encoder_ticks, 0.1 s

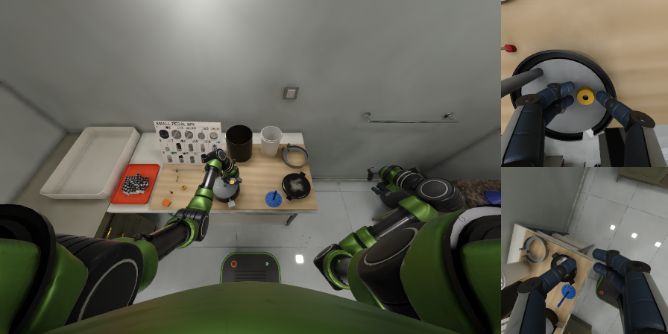R joints 56 4 130 50 -100 118, 404 -498 1216, 31 -15 -94, -87 -45 -22, 24, tips 0 -21 145, 12 20 146, -12 20 146. L joints -6 19 65 36 -90 79, 558 111 927, 1 6 -100, -26 -96 -6, 32, tips 0 26 146, 12 -23 146, -12 -23 147. Torso joints 830. Base. Head 0 58. Camera 103 -1 1822, 53 0 -85, 0 -100 0
2680,2089,3530,2621,908,3391,24,0,-21,145,12,20,146,-12,20,146,1975,2263,2786,2456,1024,2952,32,0,26,146,12,-23,146,-12,-23,147,830,0,0,2048,2048,2707

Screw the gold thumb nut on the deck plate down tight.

2680,2089,3531,2621,908,3391,25,0,-21,145,12,20,146,-12,20,146,1966,2185,2894,2429,1261,3332,32,0,25,146,12,-23,147,-12,-23,147,830,0,0,2048,2048,2707
